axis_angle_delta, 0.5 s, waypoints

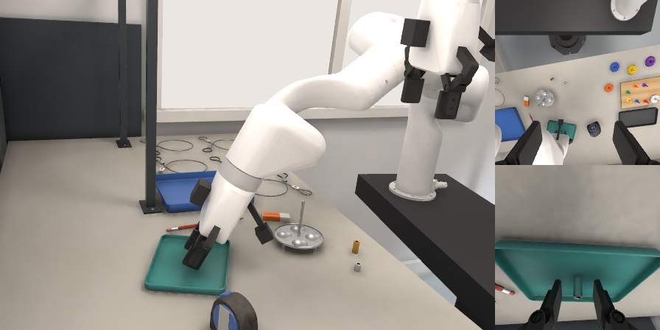R 699 30 38, 42 -6 -91, 14 99 0, 43. L 370 128 336, 0 0 -100, 0 100 0, 89. Camera 789 765 474, -21 -91 -35, -98 20 8

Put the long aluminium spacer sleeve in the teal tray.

right position: 0.0 0.0 7.3; gripper: 8.9
left position: 0.0 0.0 0.0
